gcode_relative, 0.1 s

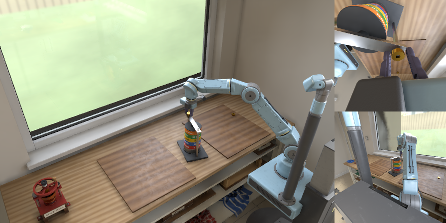R 579 337 236, 0 0 -100, 99 16 0, 32. Base. Camera -533 1281 1241, 68 -47 -56, -57 -82 -1

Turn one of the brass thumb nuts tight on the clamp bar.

G91 G1 X1.4 Y-1.2 Z0.2 A0.0 B0.0 C8.8 S32.0
